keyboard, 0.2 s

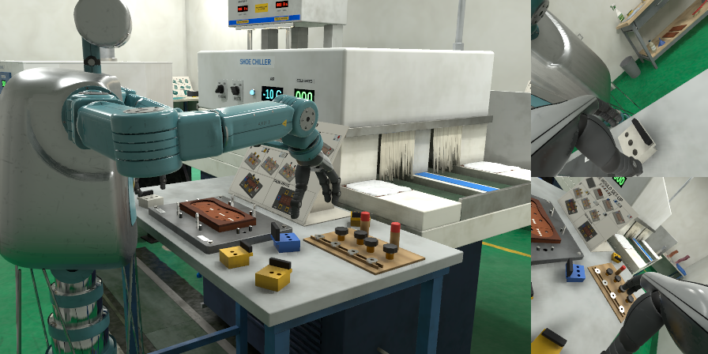R 99 289 978, 0 100 0, 60 0 80, 96, tips 15 -21 118, 21 115 119, 4 115 120. L -350 383 1497, 0 100 0, 69 0 72, 72, tips 15 -3 125, 21 -90 125, 4 -90 125. Base. Camera 442, 0 23 97, 100 -1 0

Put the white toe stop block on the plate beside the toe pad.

L> f17
